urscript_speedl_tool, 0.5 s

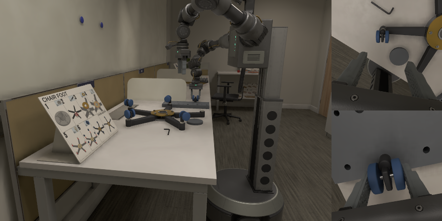R 252 364 1962, -1 100 -6, -99 0 16, 51. L 88 98 1316, 0 100 0, -23 0 97, 65. Base. Camera 429, 0 24 97, 100 0 0

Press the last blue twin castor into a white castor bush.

speedl(in_tool([0.123, 0.030, -0.067, 0.00, -0.02, -0.08]), a=5) # right
rq_move(159) # right
speedl(in_tool([0.000, 0.000, 0.000, 0.00, 0.00, 0.00]), a=5) # left
rq_move(103) # left
set_base([0.000, 0.000, 0.000])
